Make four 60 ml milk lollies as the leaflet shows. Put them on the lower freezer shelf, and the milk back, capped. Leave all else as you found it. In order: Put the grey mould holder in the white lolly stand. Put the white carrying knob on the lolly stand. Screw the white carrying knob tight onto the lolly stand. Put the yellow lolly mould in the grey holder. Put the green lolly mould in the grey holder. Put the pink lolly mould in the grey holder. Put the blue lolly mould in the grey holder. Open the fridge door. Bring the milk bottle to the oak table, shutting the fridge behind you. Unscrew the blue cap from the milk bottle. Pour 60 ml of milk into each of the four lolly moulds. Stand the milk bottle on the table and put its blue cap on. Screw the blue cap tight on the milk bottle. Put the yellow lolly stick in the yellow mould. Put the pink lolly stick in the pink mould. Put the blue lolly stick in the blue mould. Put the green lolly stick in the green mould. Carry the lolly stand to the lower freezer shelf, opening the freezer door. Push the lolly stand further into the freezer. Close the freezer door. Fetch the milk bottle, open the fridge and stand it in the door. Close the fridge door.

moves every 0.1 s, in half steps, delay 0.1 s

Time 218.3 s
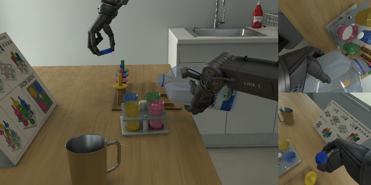C519 R470550496527595486413518454034t512515604i520562605m506562605r491536547l482535543e545475529 L534579469477511597497401511061t501496605i519423605m504420605r491416602l478413586e591541371

hold
Rt503519495m499491497
hold
hold
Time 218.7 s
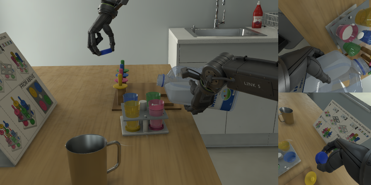C519 R470550496527595486413518454034t512515604i520562605m506562605r491536547l482535543e545475529 L534579469477511597497401511061t501496605i519423605m504420605r491416602l478413586e591541371

Rt501521495i498489498m500490497
Rt501523495i498488498
hold
Rt501522495
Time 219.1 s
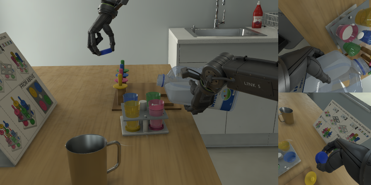C519 R470550496527595486413518454034t513516604i520563605m505562605r491536547l482535543e545475529 L534579469477511597497401511061t501496605i519423605m504420605r491416602l478413586e591541371

Rt501520495i499489498 L503492497503500493500
Rt500518496i499490498m501492498 L503490497502500491500
Rt500517496i499491498 L503488497502500489500
Rt500516496 L503488497502500489500
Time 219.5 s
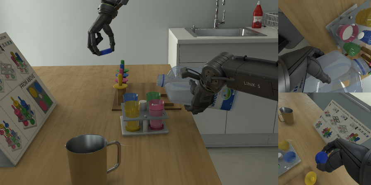C519 R470550496527595486413518454034t513516604i520563606m505562605r491536547l482535543e545475529 L534579469477511597496401510061t501496605i519423605m504420605r491416602l478413586e591541371

Rt501516497m500492498
L504488499502500491500
Rt501519496i498491498m500491497 L504488499502500491500
Rt502520495i498490498 L504488499502500491500
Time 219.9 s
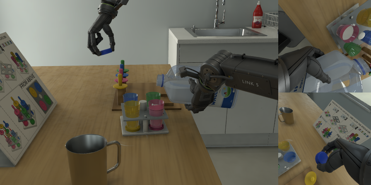C519 R470550496527595486413518454035t513515604i520562605m505562605r491536547l482535543e545475529 L534578469477512597493401511061t501496605i519423605m504420605r491416602l478413586e590540371

L503492497
Rt502521495m500491497 L503492497503500493500
hold
hold
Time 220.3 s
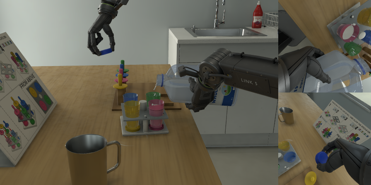C519 R470550496527595486413518454034t513515604i520562605m505562605r491536547l482535543e545475529 L534578469478513597490401511062t502496605i519423605m504420605r491416602l478413586e590540372

hold
hold
hold
hold
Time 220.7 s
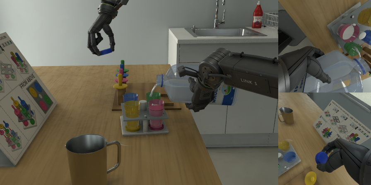C519 R470550496527595486413518454034t513515604i520562605m505562605r491536547l482535543e545475529 L534577469478513597489401510062t502496605i519423605m504420605r491416602l478413586e590540372

hold
hold
hold
hold
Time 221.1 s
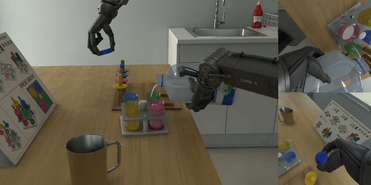C519 R470550496527595486413518454034t513515604i520562605m505562605r491536547l482535543e545475529 L534577469478513597489401510062t502496605i519423605m504420605r491416602l478413586e590540372

hold
hold
hold
hold
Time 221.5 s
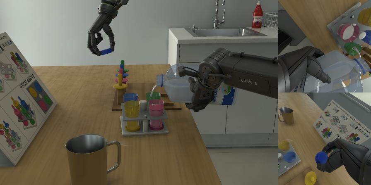C519 R470550496527595486413518454034t513515604i520562605m505562605r491536547l482535543e545475529 L534577469478513597489401510062t502496605i519423605m504420605r491416602l478413586e590540372

hold
hold
hold
hold
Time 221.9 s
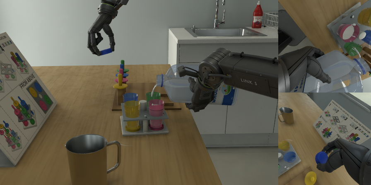C519 R470550496527595486413518454034t513515604i520562605m505562605r491536547l482535543e545475529 L534577469478513597489401510062t502496605i519423605m504420605r491416602l478413586e590540372

hold
hold
hold
hold
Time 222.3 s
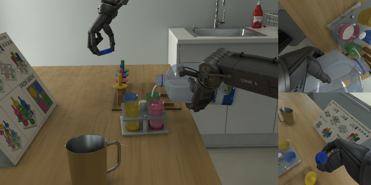C519 R470550496527595486413518454034t513515604i520562605m505562605r491536547l482535543e545475529 L534577469478513597489401510062t502496605i519423605m504420605r491416602l478413586e590540372

hold
hold
hold
hold
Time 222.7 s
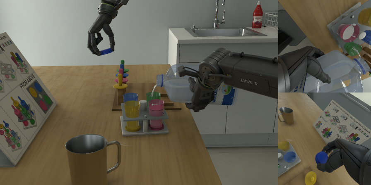C519 R470550496527595486413518454034t513515604i520562605m505562605r491536547l482535543e545475529 L534577469478513597489401510062t502496605i519423605m504420605r491416602l478413586e590540372

hold
hold
hold
hold
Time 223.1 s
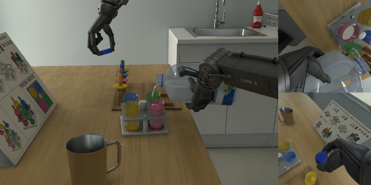C519 R470550496527595486413518454034t513515604i520562605m505562605r491536547l482535543e545475529 L534577469478513597489401510062t502496605i519423605m504420605r491416602l478413586e590540372

hold
Rt501520495
hold
hold
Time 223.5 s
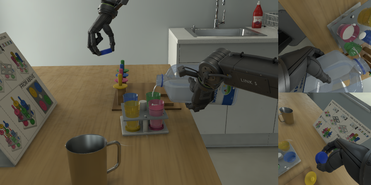C519 R470550496527595486413518454034t513515604i520562605m505562605r491536547l482535543e545475529 L534577469478513597489401510062t502496605i519423605m504420605r491416602l478413586e590540372

hold
hold
hold
hold
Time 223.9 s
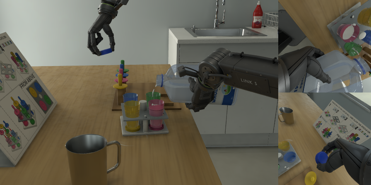C519 R470550496527595486413518454034t513515604i520562605m505562605r491536547l482535543e545475529 L534577469478513597489401510062t502496605i519423605m504420605r491416602l478413586e590540372

hold
hold
hold
hold
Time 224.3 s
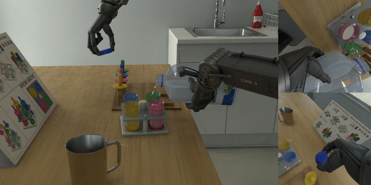C519 R470550496527595486413518454034t513515604i520562605m505562605r491536547l482535543e545475529 L534577469478513597489401510062t502496605i519423605m504420605r491416602l478413586e590540372

hold
hold
hold
hold
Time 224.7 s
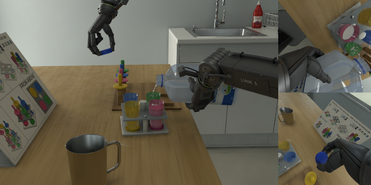C519 R470550496527595486413518454034t513515604i520562605m505562605r491536547l482535543e545475529 L534577469478513597489401510062t502496605i519423605m504420605r491416602l478413586e590540372

hold
hold
hold
hold
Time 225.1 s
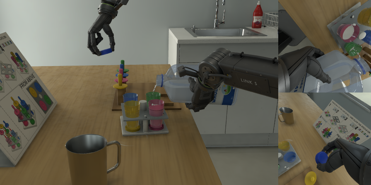C519 R470550496527595486413518454034t513515604i520562605m505562605r491536547l482535543e545475529 L534577469478513597489401510062t502496605i519423605m504420605r491416602l478413586e590540372

hold
hold
hold
hold
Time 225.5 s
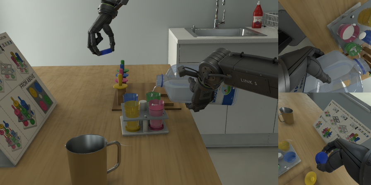C519 R470550496527595486413518454034t513515604i520562605m505562605r491536547l482535543e545475529 L534577469478513597489401510062t502496605i519423605m504420605r491416602l478413586e590540372

hold
hold
hold
hold
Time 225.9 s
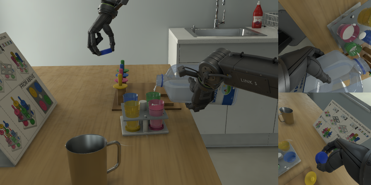C519 R470550496527595486413518454034t513515604i520562605m505562605r491536547l482535543e545475529 L534577469478513597489401510062t502496605i519423605m504420605r491416602l478413586e590540372

hold
hold
hold
hold
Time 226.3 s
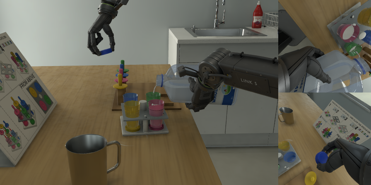C519 R470550496527595486413518454034t513515604i520562605m505562605r491536547l482535543e545475529 L534577469478513597489401510062t502496605i519423605m504420605r491416602l478413586e590540372

hold
L503498497502500502500
L503498497503500503500
L503502497501500506500
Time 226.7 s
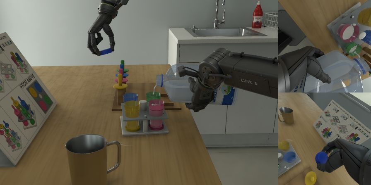C519 R470550496527595486413518454034t513515604i520562605m505562605r491536547l482535543e545475529 L534578469478512597490401510062t502496605i519423605m504420605r491416602l478413586e590540372

L503500497501500504500
L502500498501500504500
L503496497
L504494499
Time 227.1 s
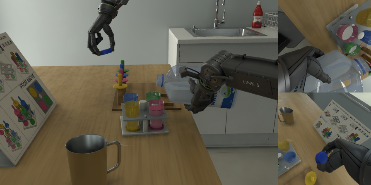C519 R470550496527595486413518454034t513515604i520562605m505562605r491536547l482535543e545475529 L534578469477512597495401511062t502496605i519423605m504420605r491416602l478413586e591540371

hold
hold
L503494497
hold
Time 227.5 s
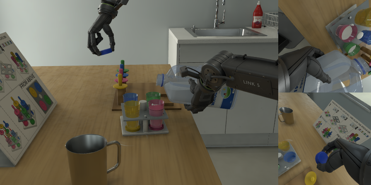C519 R470550496527595486413518454034t513515604i520562605m505562605r491536547l482535543e545475529 L534578469477511597496401511062t502496605i519423605m504420605r491416602l478413586e591541372

hold
hold
hold
hold
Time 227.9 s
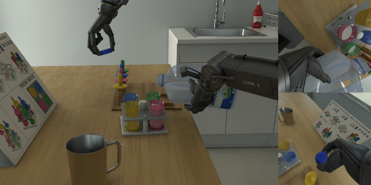C519 R470550496527595486413518454034t513515604i520562605m505562605r491536547l482535543e545475529 L534578469477511597496401511062t502496605i519423605m504420605r491416602l478413586e591541371

hold
hold
hold
hold
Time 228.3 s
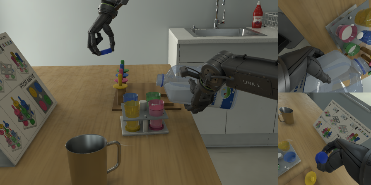C519 R470550496527595486413518454034t513515604i520562605m505562605r491536547l482535543e545475529 L534578469477511597496401511062t502496605i519423605m504420605r491416602l478413586e591541371

L504492499
L503488497
L503480497
L503474497
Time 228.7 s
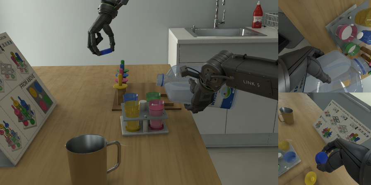C519 R470550496527595486413518454034t513515604i520562605m505562605r491536547l482535543e545475529 L534578469477511597496401511062t502496605i519423605m504420605r491416602l478413586e591541371

L502468498503500497500
L500466498
L493468497
L485472497
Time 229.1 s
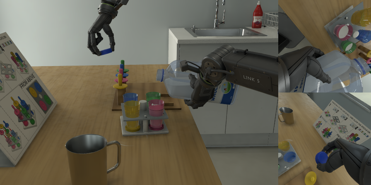C519 R470550496527595486413518454034t513515604i520562605m505562605r491536547l482535543e545475529 L534573469477511597496401510062t502496605i519423605m504420605r491416602l478413586e590540371

L477478497e472486502
L471486496e470484504
L466490493501502496500
L463494491
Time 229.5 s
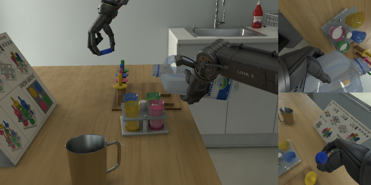C519 R470550496526595486413518454034t513515604i520562605m505562605r491536547l482535543e545475529 L529571469477511597496401510062t502496605i519423605m504420605r491416602l478413586e586538371

L464494493
L466496495
L468494495
L474494495
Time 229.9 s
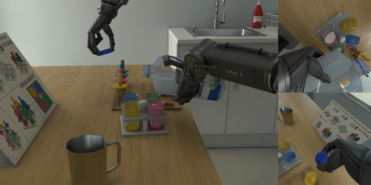C519 R470550496526595486413518454034t513515604i520562605m505562605r491536547l482535543e545475529 L523571468478511597496401511062t502496605i519423605m504420605r491416602l478413586e583536373

L483494496
L491496496
hold
hold
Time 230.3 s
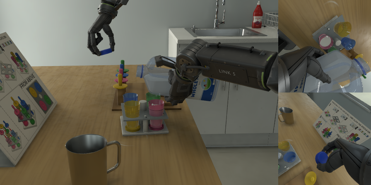C519 R470550496527595486413518454034t513515604i520562605m505562605r491536547l482535543e545475529 L518571467478511597496401511062t502496605i519423605m504420605r491416602l478413586e581535374

hold
hold
hold
hold
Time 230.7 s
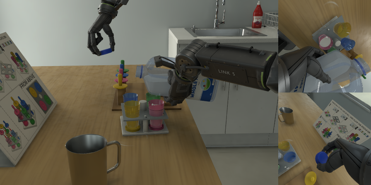C519 R470550496526595486413518454034t513515604i520562605m505562605r491536547l482535543e545475529 L518571467478511597496401511062t502496605i519423605m504420605r491416602l478413586e581534374

hold
hold
hold
hold
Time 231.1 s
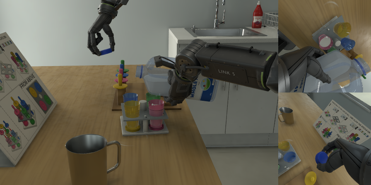C519 R470550496527595486413518454034t513515604i520562605m505562605r491536547l482535543e545475529 L518571467478511597496401511062t502496605i519423605m504420605r491416602l478413586e581534374

hold
hold
hold
hold
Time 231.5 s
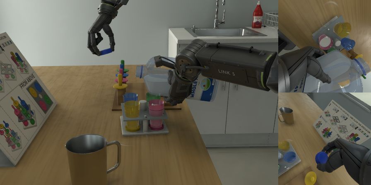C519 R470550496527595486413518454034t513515604i520562605m505562605r491536547l482535543e545475529 L518571467478511597496401511062t502496605i519423605m504420605r491416602l478413586e581534374

L503492497503500495500
L503490497503500493500
L503488497502500491500
L505488497502500489500
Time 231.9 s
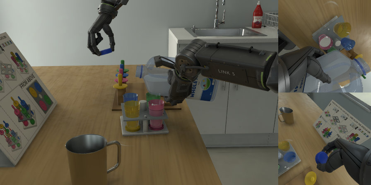C519 R470550496527595486413518454034t513515604i520562605m505562605r491536547l482535543e545475529 L518571467478511597495401510062t502496605i519423605m504420605r491416602l478413586e581534374

hold
L503490497502500491500
L503490497502500491500
L503488497502500491500
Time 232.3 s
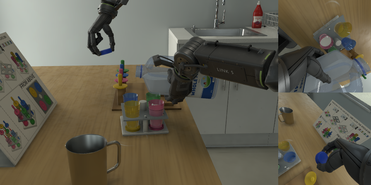C519 R470550496527595486413518454034t513515604i520562605m505562605r491536547l482535543e545475529 L518570467478512597492401511062t502496605i519423605m504420605r491416602l478413586e580534374

L506488499502500491500
hold
L506492499503500493500
hold
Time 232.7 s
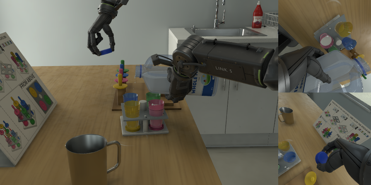C519 R470550496527595486413518454034t513515604i520562605m505562605r491536547l482535543e545475529 L518569467479513597489401510062t502496605i519423605m504420605r491416602l478414587e579534375

L503494497
hold
hold
hold
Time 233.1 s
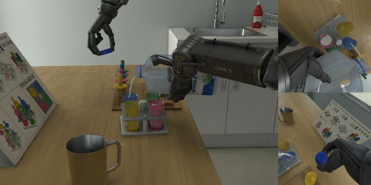C519 R470550496527595486413518454034t513515604i520562605m505562605r491536547l482535543e545475529 L518569467479513597488401510062t502496605i519423605m504420605r491417602l478414587e579533375

hold
hold
hold
hold
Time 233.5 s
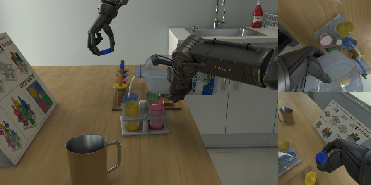C519 R470550496527595486413518454034t513515604i520562605m505562605r491536547l482535543e545475529 L518569467479513597488401510062t502496605i519423605m504420605r491417602l478414587e579533375

hold
hold
hold
hold
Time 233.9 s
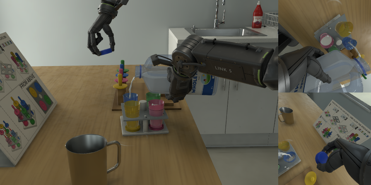C519 R470550496527595486413518454034t513515604i520562605m505562605r491536547l482535543e545475529 L518569467479513597488401510062t502496605i519423605m504420605r491417602l478414587e579533375

hold
hold
hold
hold
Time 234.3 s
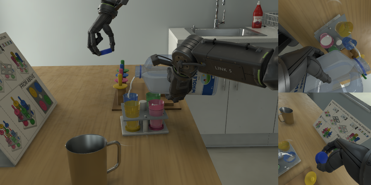C519 R470550496527595486413518454034t513515604i520562605m505562605r491536547l482535543e545475529 L518569467479513597488401510062t503496605i519423605m504420605r491417602l477414587e579533375

hold
hold
hold
hold
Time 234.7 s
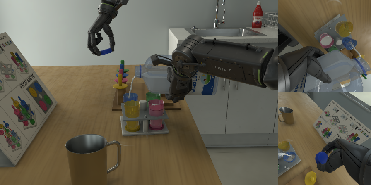C519 R470550496527595486413518454034t513515604i520562605m505562605r491536547l482535543e545475529 L518569467479513597488401510062t503496605i519423605m504420605r491417602l477414587e579533375

hold
hold
hold
hold
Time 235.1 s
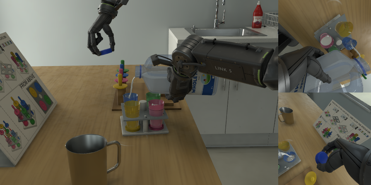C519 R470550496527595486413518454034t513515604i520562605m505562605r491536547l482535543e545475529 L518569467479513597488401510062t503496605i519423605m504420605r491417602l477414587e579533375

hold
hold
hold
hold
